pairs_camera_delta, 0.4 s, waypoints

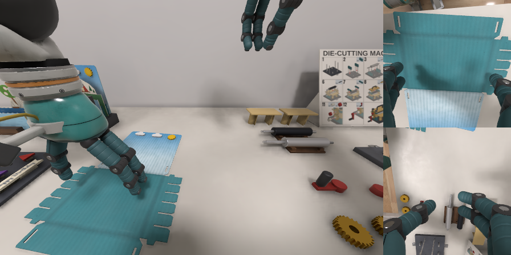R 129 -162 237, 0 87 50, -11 -49 86, 31, tips 0 -25 146, 12 24 147, -12 23 147. L -161 87 224, 1 87 50, -99 -5 12, 125, tips 0 71 146, 12 -70 147, -12 -70 147. Base. Head -15 30. Camera 249, 0 -87 -50

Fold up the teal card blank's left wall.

R: position x=+0 y=+0 z=+1 rotation rx=-0.1 ry=+0.1 rz=-0.1 grip=+1 thumb thumb_x=+0 thumb_y=+0 thumb_z=-1 index index_x=+0 index_y=-1 index_z=+0 middle middle_x=+0 middle_y=-1 middle_z=-1 | L: position x=+2 y=+10 z=+9 rotation rx=+0.0 ry=-0.1 rz=+0.0 grip=+1 thumb thumb_x=+0 thumb_y=+0 thumb_z=+0 index index_x=+0 index_y=+0 index_z=+0 middle middle_x=+0 middle_y=+0 middle_z=+0 | base forward=+0 left=+0 turn_left=+0.0
